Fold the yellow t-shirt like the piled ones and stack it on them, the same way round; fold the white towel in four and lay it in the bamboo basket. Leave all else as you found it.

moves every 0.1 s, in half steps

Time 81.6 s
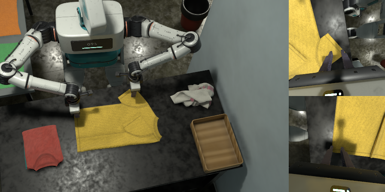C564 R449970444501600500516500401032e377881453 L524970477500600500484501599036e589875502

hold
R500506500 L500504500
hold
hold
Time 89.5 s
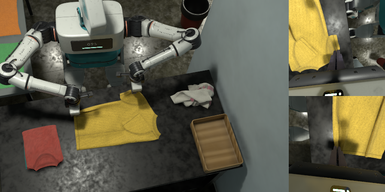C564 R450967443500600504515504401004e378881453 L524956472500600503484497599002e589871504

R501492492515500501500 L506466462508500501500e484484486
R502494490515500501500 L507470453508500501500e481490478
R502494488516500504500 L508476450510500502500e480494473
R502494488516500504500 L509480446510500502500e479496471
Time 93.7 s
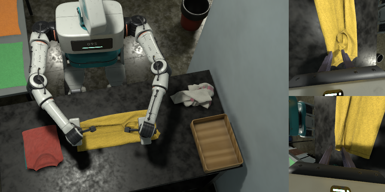C564 R452959422493586551514551415039e408890446 L535957415497595530485470594038e556883469

R500464504482500496500 L514470503483500500500
L504490501
R501502498 L501502498500500500500
hold
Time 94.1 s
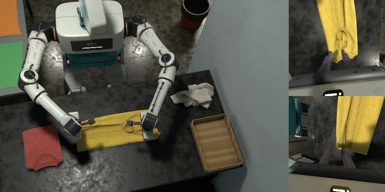C564 R452953422495591540515541410039e402884447 L538952415497598519485481597038e562878474

hold
R499500502494484498500 L486496497498514499500
R499500504490470498500 L472494494496528500500
R498498506488466498500 L463492495494534500500
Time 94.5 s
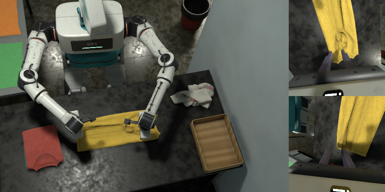C564 R452953422492592538522538410039e402883447 L536951415499598518492482598038e561877473

R500500506489466496500 L462492492494534500500
R499500508489466496500 L457492490496532500500
R499500508489466496500 L454492491496532500500
R499498508489466496500 L452494491494532500500e473490492
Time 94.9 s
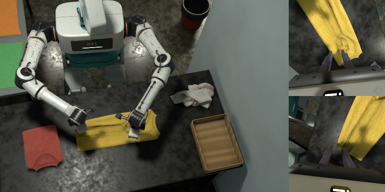C564 R452953424486596525549528418039e399880448 L525949413503599513520486597038e556876471

R500498511489466496500 L448492489494532500500e469488493
R501498509489466496500 L444492490496532500500e467494490
R503498510488466498500 L443494487495532502500e467496490
R504500512488466498500 L443496487493534502500
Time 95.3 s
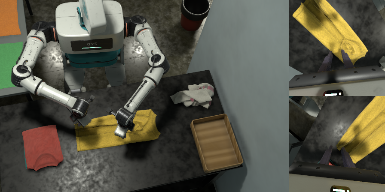C564 R452953426484598511570520431039e395877449 L513947410506600508544491589038e549875469

R502502511489466496500 L440498488494534500500
R502502511489466496500 L438498488494532500500
R505506510489466496500 L437500487496532500500
R505510508489466496500 L437500485494532500500
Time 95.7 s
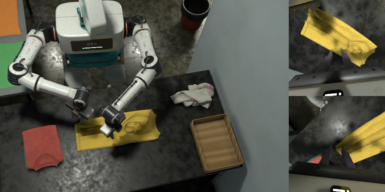C564 R453953429485599500585513448039e391876451 L501947408507600502563494578038e540876466

R505514504489466496500 L435502486494532500500e456504492
R504514500489466496500 L437504487493532502500e458502493
R503516497489466496500 L437508485495532502500e455506494
R504518495488466498500 L439510486496534500500
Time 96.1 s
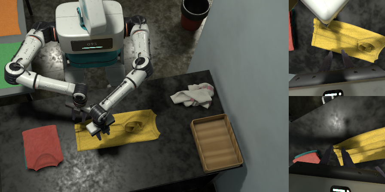C564 R454957429491599486597506475039e388876451 L485948405506600496582497557038e530877465

R502518494488466498500 L439512486494534500500
R505516493489466496500e481502506 L441514487493532502500
R505514493489466496500 L444518485493532502500
R505512493489466496500 L447522487494532500500
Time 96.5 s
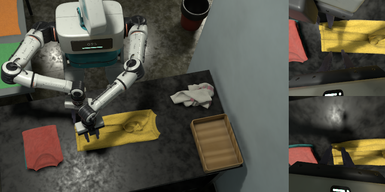C564 R455960428498597475600502501039e384877452 L472951402504599490594499534038e520881464

R503514493491468497500 L451524488494530500500
R502514494494480498500 L457530488496522500500
R501512496 L466532489497514501500
R501512498 L473536492
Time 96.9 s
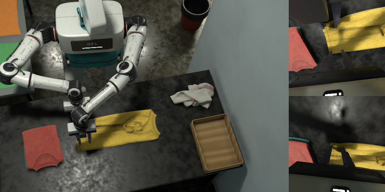C564 R456963426504596471599501517039e380880453 L464957400503599487598500518038e512887464

R501512498 L481536495
R501510498 L489536496e484514503
R501508498 L493532495e489514502
L497518497
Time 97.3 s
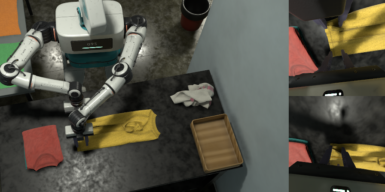C564 R456965426504596471599501516039e381881452 L460965398502599487599500517038e507891464

hold
R498500499
hold
hold
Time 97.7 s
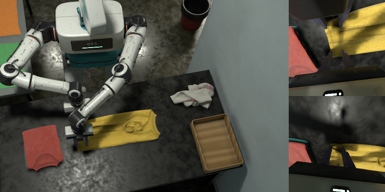C564 R456966426504596471599501516039e381881452 L460966398502599487599500517038e507892464

hold
R500502500 L502500501
R499504502 L504502500
R501506503 L504504500
R500506500
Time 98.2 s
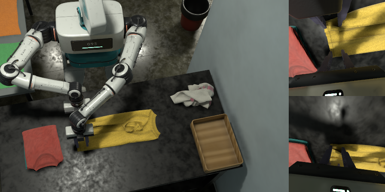C564 R456966426504596471599501516039e381881452 L460966398502599486599500517038e508892464

R501506498 L502504501
R501506498 L501504498
R501508498 L501506498
R501508498 L500506500
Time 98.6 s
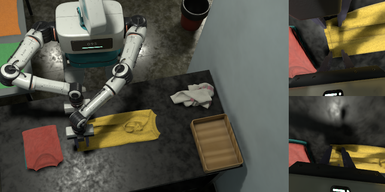C564 R456967426504596471599501516039e381882452 L460967398502599487599500517038e508892464

R501506498 L500506500
R501504498 L501506498
R499506497 L501508498
hold
